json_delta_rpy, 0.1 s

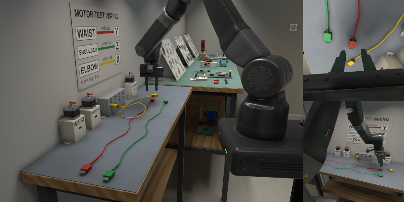R 450 -413 72, 3 -26 -97, 99 12 0, 35. Camera 332 744 362, 10 -95 -29, -99 -10 -1

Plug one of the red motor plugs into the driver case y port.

{"arm": {"position": {"x": 0.3, "y": -1.1, "z": -9.1}, "rotation": {"roll": 0.0, "pitch": 0.0, "yaw": -3.0}}}
